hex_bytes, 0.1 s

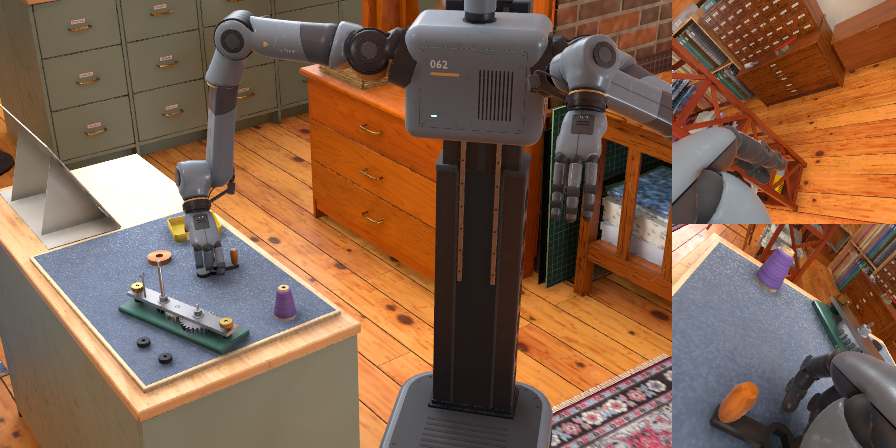R -316 1073 1896, 1 100 0, 25 0 -97, 28, tips 17 16 108, 27 77 109, 6 44 75, -13 41 67. L 351 659 1373, 1 100 0, 28 0 96, 96, tips 17 13 122, 29 -106 123, 6 -107 125, -18 -107 121. Base. Camera 1094, -1 45 89, 100 3 0

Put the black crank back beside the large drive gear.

7FD802809800800800B44800800800800800800800800800800800800800800800800800800000800800800800800800800800800800800800800800800
